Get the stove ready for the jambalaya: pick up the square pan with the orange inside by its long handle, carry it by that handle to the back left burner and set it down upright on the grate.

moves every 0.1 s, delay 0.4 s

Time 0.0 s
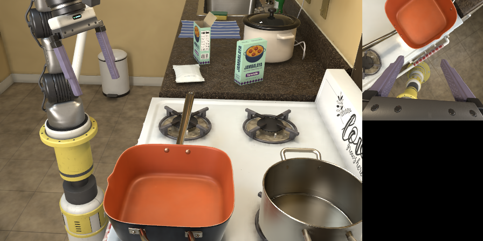C531 R458579419527595482430507429080e412522496

hold
R502501501498495501500
R505503503495488503500
R509505505491479506500
R513507507487468509500
R516509508484461512500
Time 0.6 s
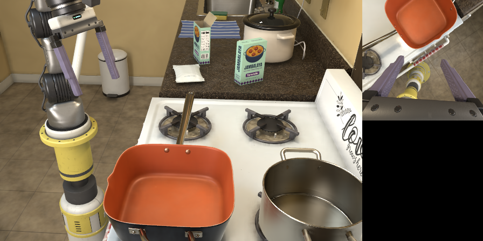C531 R458579419527595482431506428080e412522496

R518509509483458514500
R518510509484457516500
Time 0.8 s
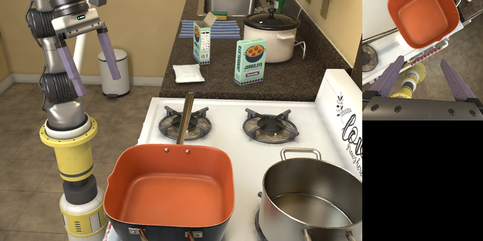C531 R460580419526595481440500420080e411522497

R517509509485457516500
R516510509485457517500
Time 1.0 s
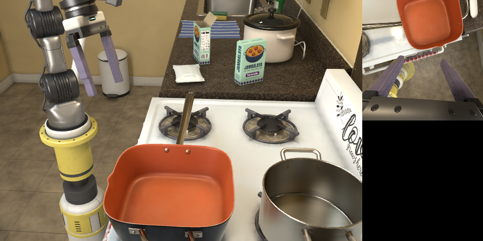C531 R463581421524594477464487408080e411522498

R516509508486457518500
R516509508487457520500
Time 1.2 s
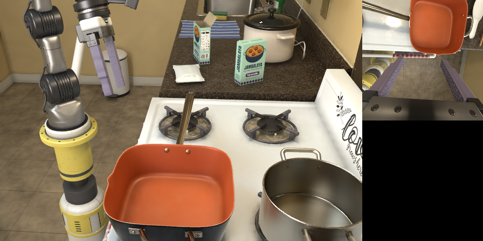C531 R467584423521594472498472404080e410522498

R516510507487458521500
R515510507487458522500
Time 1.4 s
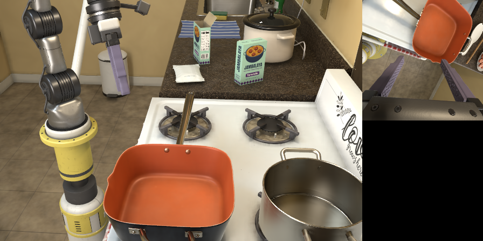C531 R471586425519593468533463413080e409523498

R515509507488458522500
R515509507489459523500
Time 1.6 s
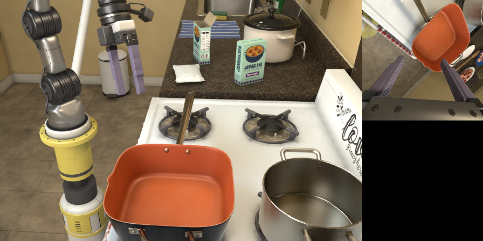C531 R475588427516592464565462434080e409523497

R514510506490460525500
R513510506490460526500
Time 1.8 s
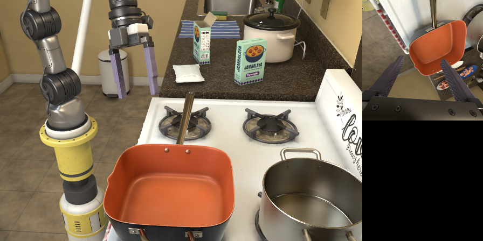C531 R478590428513590459588470462080e411523496

R513510506491460527500
R513510505492461528500
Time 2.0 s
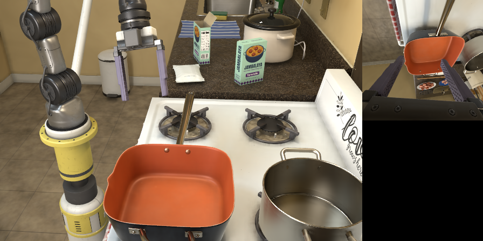C531 R482592430511589455599485495080e412523495

R512509504492461528500
R511509504493462529500
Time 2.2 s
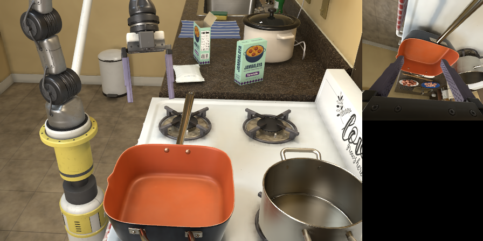C531 R485594431508587451597505526080e415523493

R511510504493463530500
R511510503494463531500
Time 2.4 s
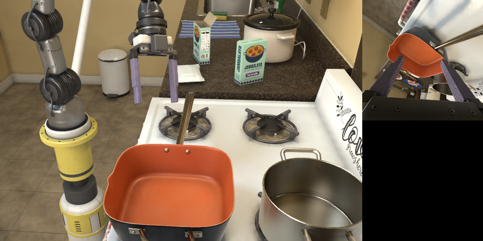C531 R488596432505585448581527552080e418523492

R510510503495463533500
R510510502495464533500
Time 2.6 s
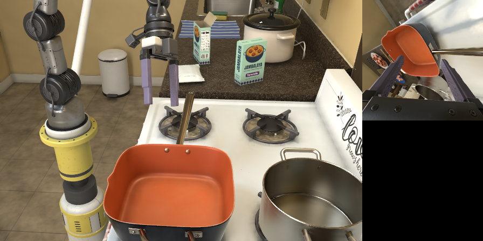C531 R490598433503583444554546570080e422524491

R509510501496465534500
R508510500497466535500
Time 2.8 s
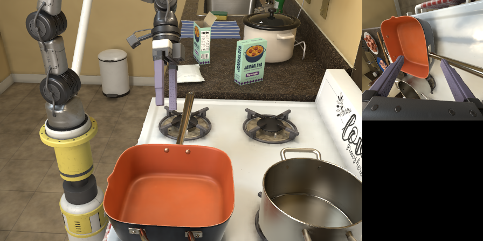C531 R493601434500580440520559578080e426524491

R507510500497466535500
R506511498498468535500
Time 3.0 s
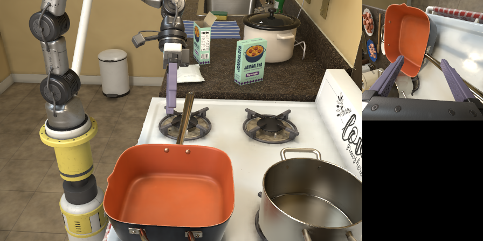C531 R495603435497578437482562577080e431525490

R505512497499470534500
R503511496499475528500
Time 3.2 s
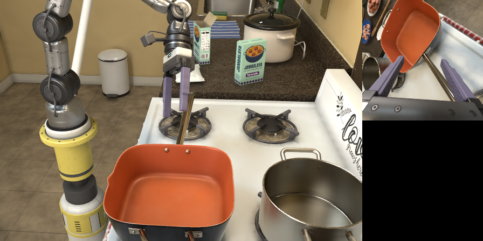C531 R497605435494575434447554566080e435526490

R501510496500483521500
R500507497500491512500
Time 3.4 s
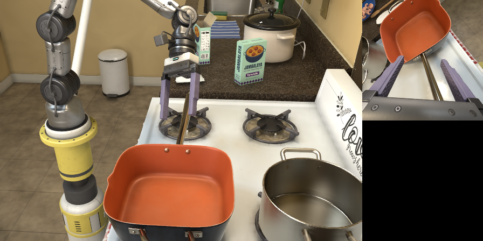C531 R498608435491571430420537548080e440527490

R500502498500496504500
hold
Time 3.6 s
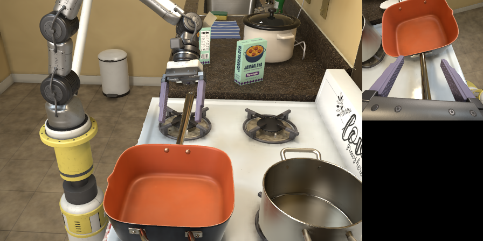C531 R499610434489569428405515528080e444529489

hold
R500501500500501500494
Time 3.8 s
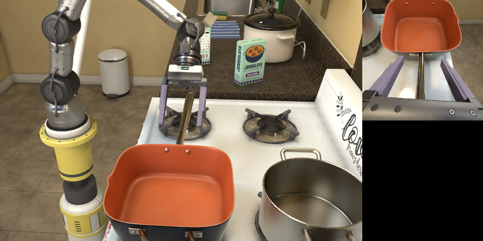C531 R500612433488567427402501518080e447530489

R500505498
R499510495500500500469
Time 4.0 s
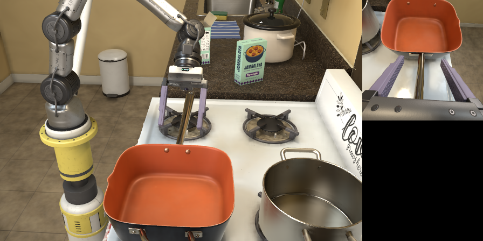C531 R500612433488567427401500516080e447530489

R498516492
R499520489500500500479
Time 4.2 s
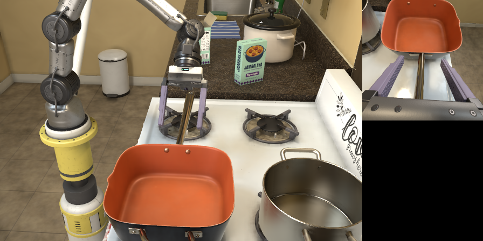C531 R500612433488567427401500516080e447530489

R499519489
R499517490
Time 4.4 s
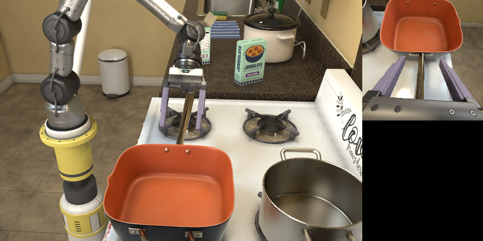C531 R500614432488567427401500516067e448531489

R500513492
R500509494
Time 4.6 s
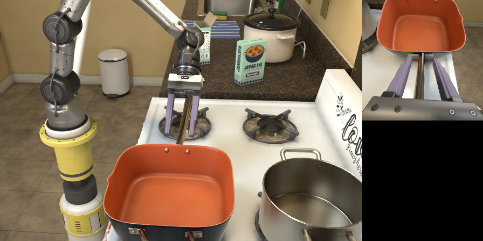C531 R499618430488567427401500516040e449532488

R500504496
R500501499
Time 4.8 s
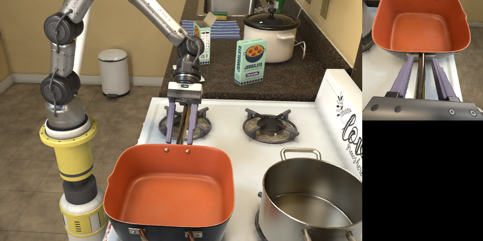C531 R499622427487567427401499516039e452533486

hold
R500500501500500500461
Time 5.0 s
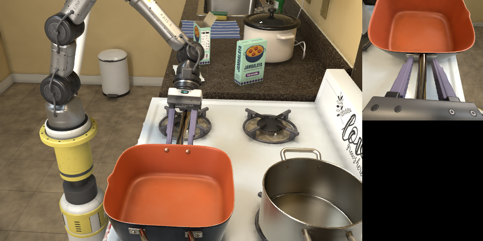C531 R499625426487567427401500516039e453534485

hold
hold
